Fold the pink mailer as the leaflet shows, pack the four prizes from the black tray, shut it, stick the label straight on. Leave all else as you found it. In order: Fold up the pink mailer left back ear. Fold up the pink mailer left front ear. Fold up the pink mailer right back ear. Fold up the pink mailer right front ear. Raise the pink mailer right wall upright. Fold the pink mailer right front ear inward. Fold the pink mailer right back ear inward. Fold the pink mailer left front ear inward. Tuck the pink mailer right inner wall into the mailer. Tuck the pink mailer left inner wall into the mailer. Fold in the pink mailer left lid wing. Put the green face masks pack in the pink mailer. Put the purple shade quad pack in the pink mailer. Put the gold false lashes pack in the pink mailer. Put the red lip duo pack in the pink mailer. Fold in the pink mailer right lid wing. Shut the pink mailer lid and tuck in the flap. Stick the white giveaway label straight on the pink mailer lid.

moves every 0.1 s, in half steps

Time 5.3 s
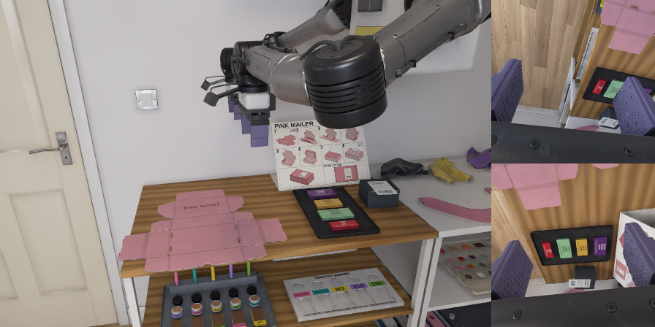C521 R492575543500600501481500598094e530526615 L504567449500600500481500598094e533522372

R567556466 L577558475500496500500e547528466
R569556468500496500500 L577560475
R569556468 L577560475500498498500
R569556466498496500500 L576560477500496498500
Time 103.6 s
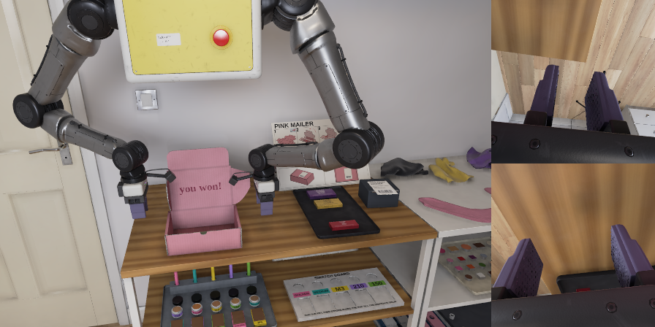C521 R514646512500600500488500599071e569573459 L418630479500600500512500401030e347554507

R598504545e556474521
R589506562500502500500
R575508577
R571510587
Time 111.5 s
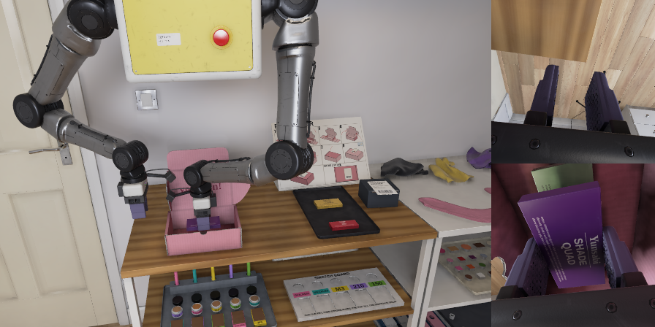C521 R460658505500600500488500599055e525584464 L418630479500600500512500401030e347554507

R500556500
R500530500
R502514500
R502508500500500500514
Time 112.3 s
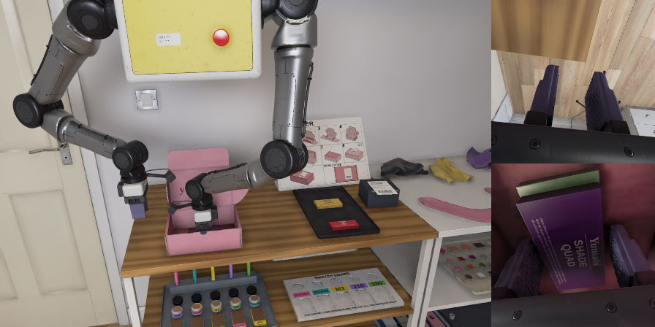C521 R460667505500600500488500599069e522584467 L418630479500600500512500401030e347554507

R500456500
R504418500
R526406502e537496465
R552418505
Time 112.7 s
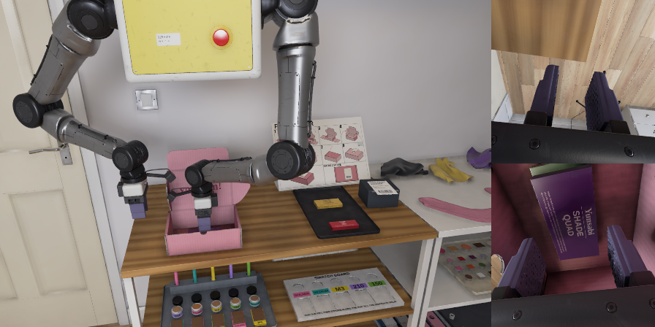C521 R462653505500600500488500599065e527583462 L418630479500600500512500401030e347554507

R579450509
R599478513
R609496514
R609500514
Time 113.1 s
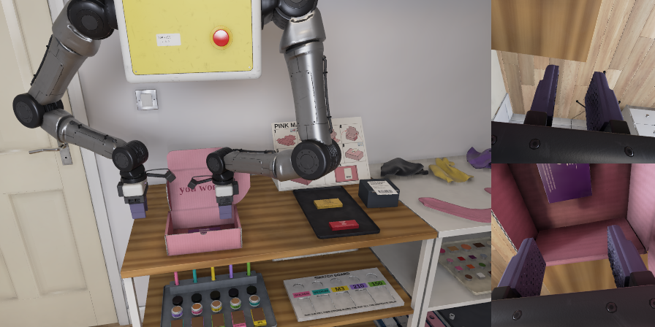C521 R481646507500600500488500599065e544581459 L418630479500600500512500401030e347554507

R607500516
R607500516
R607500514
R607500516
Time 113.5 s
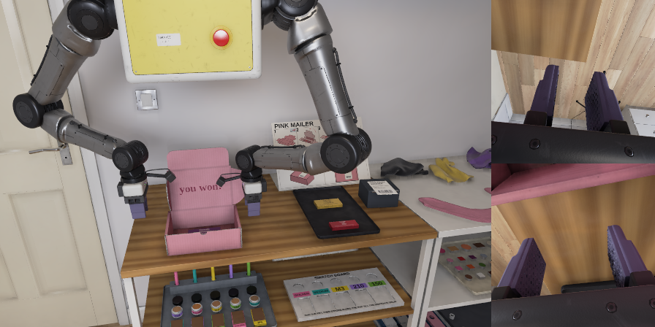C521 R503646510500600500488500599065e562576459 L418630479500600500512500401030e347554507

R607500520e574466503
R604502525e566466506
R599506537
R596508551
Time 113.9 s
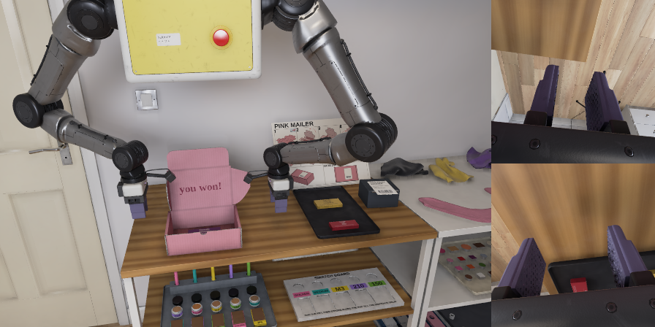C521 R525647515500600500488500599065e577569460 L418629479500600500512500401030e347554507

R589510560
R582512566
R580512569500502500500
R582512570
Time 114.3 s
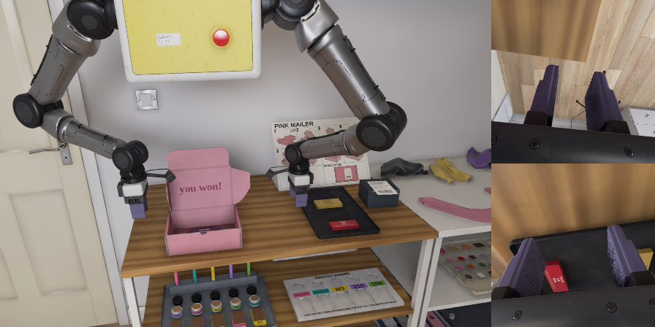C521 R544649529500600500488500599065e585565469 L418630479500600500512500401030e347554507

R582512568
R582512570
R580512571
R580512567e502498546
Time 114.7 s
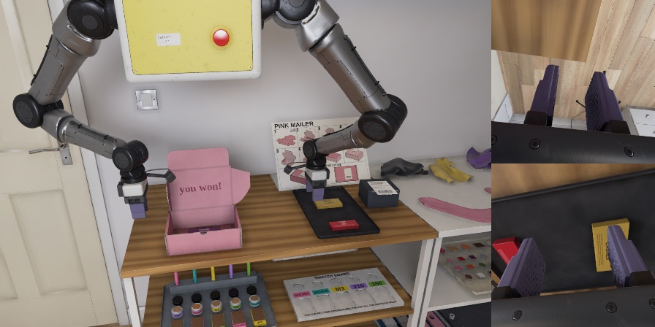C521 R561652544500600500489500599065e589563480 L418630479500600500512500401030e347554507

R582512568
R575512563
R549506541
R517502514
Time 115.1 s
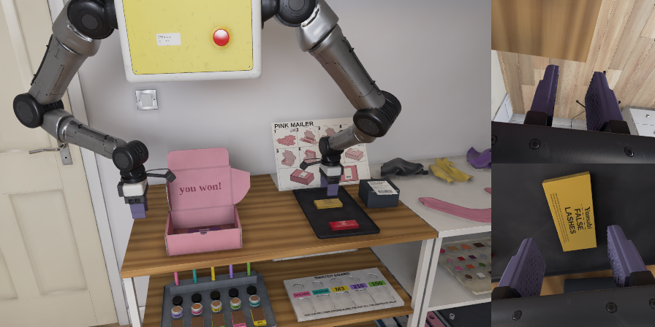C521 R576654556500600500489500599065e588562489 L418630479500600501512501401030e347554507

hold
hold
hold
hold
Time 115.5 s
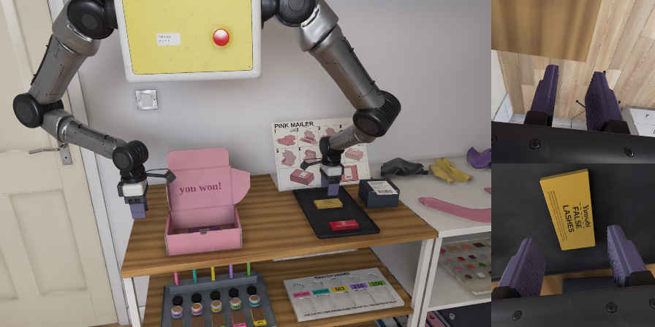C521 R576654556500600500489500599065e588562489 L418630479500600500512500401030e347554507

R498544500500500498496
R498580500
R494574499
R500542500500500500500
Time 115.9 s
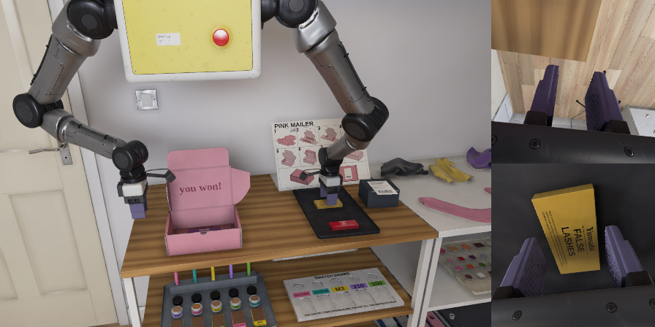C521 R576666556501600500489500599061e581567493 L417629479500600500512500401030e347554507

R504520500
R502510500
hold
R500502500
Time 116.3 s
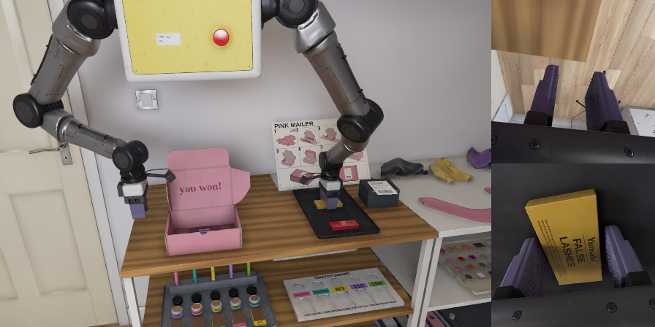C521 R576669556501600500489500599061e579568495 L418630479500600500512500401030e347554507

R500502500500500500496
hold
hold
hold
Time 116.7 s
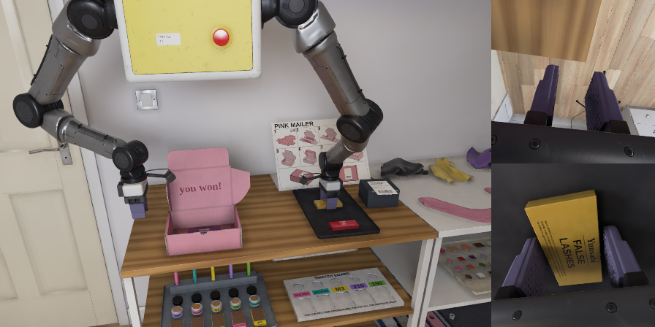C521 R576669556501600500489500599058e579569495 L418630479500600500512500401030e347554507

R500498500500500500496
hold
R500500500500500500496
hold
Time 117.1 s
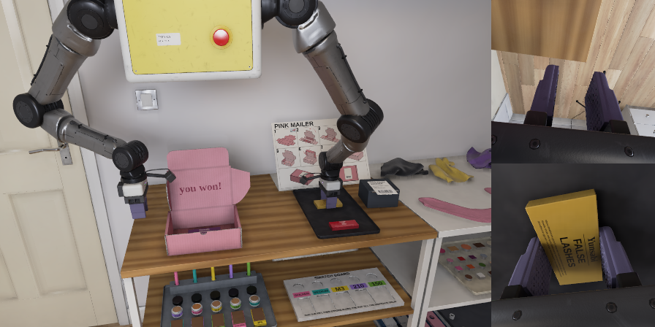C521 R576669556501600500489500599050e579568495 L418630479500600500512500401030e347554507

R500500500500500500496
hold
R500494498
R498454498
R493414493500500500506
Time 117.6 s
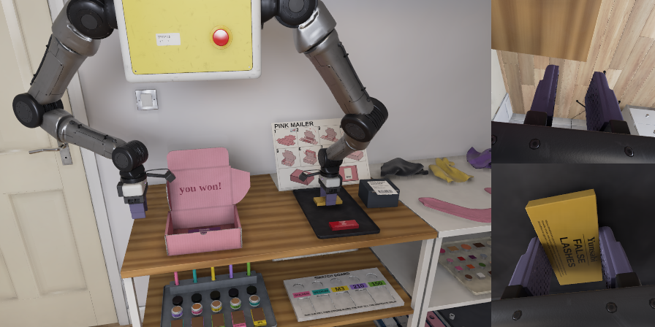C521 R575663556501600500489500599049e582567493 L417629479500600500512500401030e347554507

R472410475
R444432451
R422462433
R414480428e495506443
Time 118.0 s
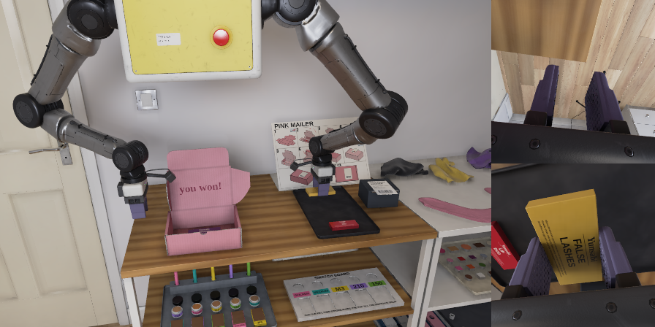C521 R564650545501600500489500599049e590562482 L418630479500600500512500401030e347554507

R410490426
R410492426
R412492426
R412492426
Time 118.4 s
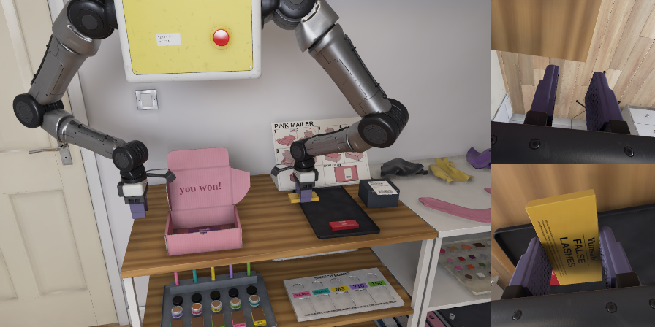C521 R545648530501600500489500599049e586564471 L418630479500600500512500401030e347554507

R410492426
R410492428500498500500
R407494435
R401494445e441530463
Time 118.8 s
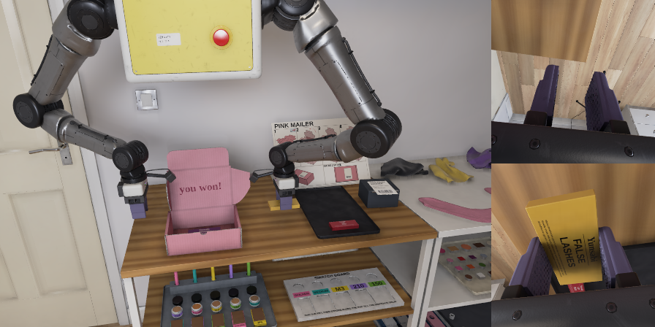C521 R525647515501600500488500599049e579568462 L418630479500600500512500401030e347554507

R393496460
R390500474
R387500482
R387500484
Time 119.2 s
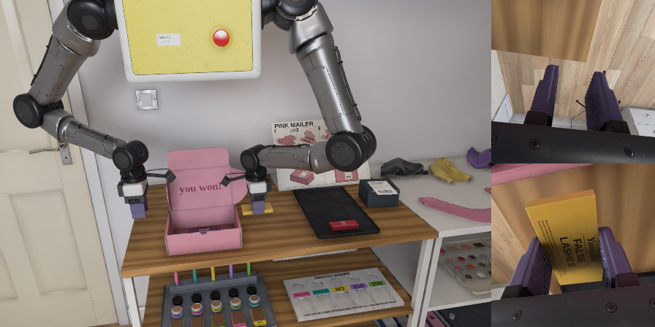C521 R502646510501600500488500599049e563576459 L418630479500600500512500401030e347554507

R387500486
R387500486
R385500486
R387500486
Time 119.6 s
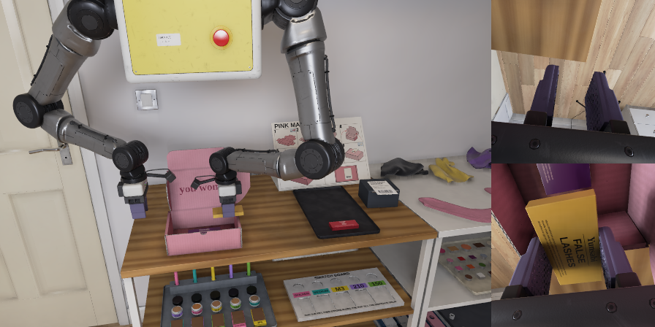C521 R477646507501600500488500599049e544582460 L418630479500600500512500401030e347554507

R387500486e403510503
R395500485e409506502
R433500490
hold
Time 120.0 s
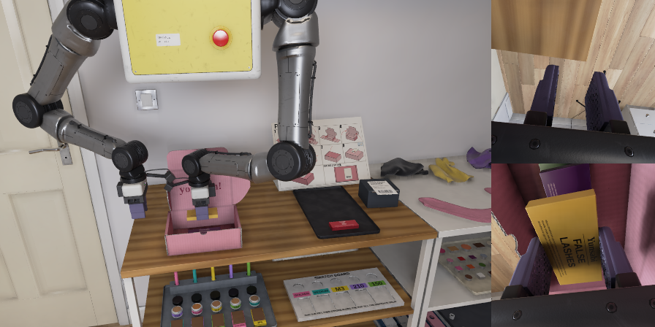C521 R459646505501600500488500599049e526583461 L417629479500600500512500401030e347554507

R502500500
hold
R500504500
R502528500
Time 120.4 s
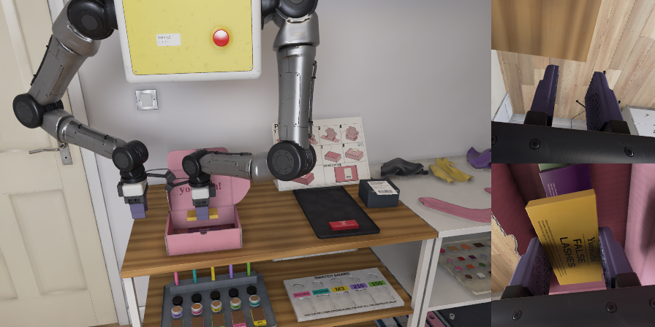C521 R460647505501600500488500599049e526583461 L418630479500600500512500401030e347554507

R502552500
R500564500
R500562500
R500546500
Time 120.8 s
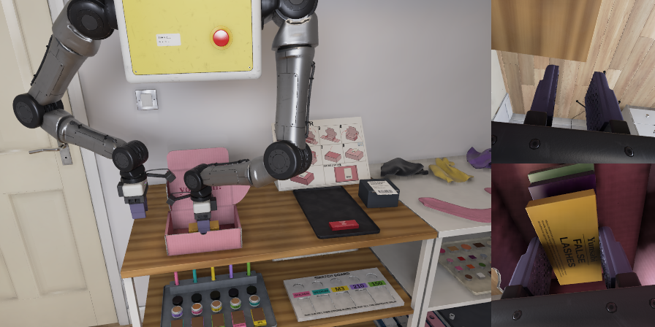C521 R460659505501600500488500599049e524584464 L418630479500600500512500401030e347554507

R500528500
R500516500
R500510500500500500514
hold
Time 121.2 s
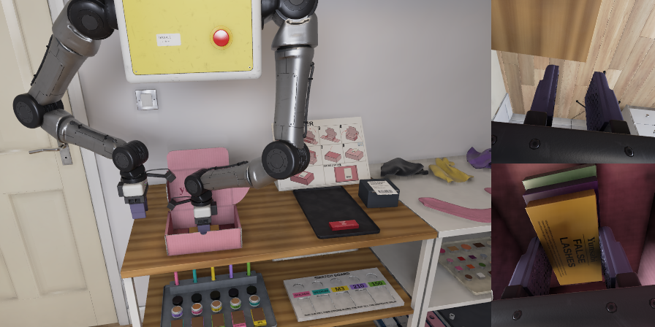C521 R460663505501600500488500599049e523584465 L418630479500600500512500401030e347554507

R500502500
hold
hold
hold
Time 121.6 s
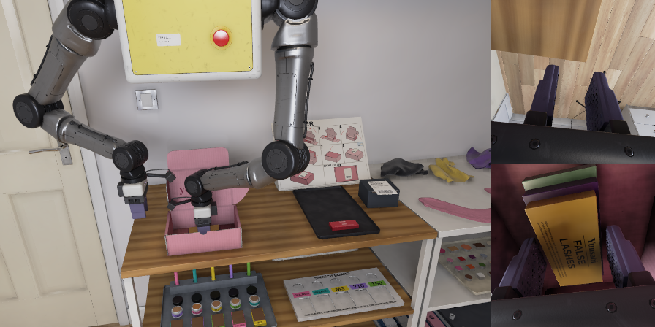C521 R460664505501600500488500599063e523584465 L418630479500600500512500401030e347554507

R500492500500500500496
R502456500
R510420501
R538418503
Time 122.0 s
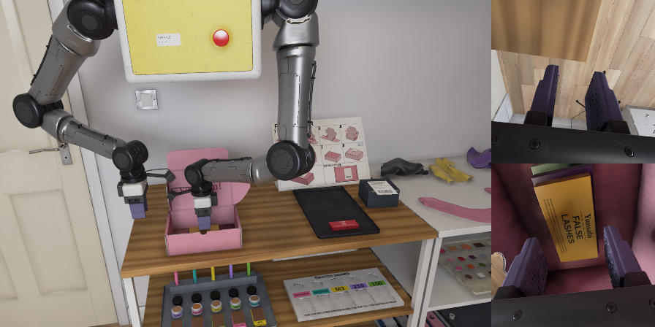C521 R461652505500600500488500599059e526584463 L418629479500600500512500401030e347554507

R570440508500500500496
R595468513
R605488515500500500496
R607498516
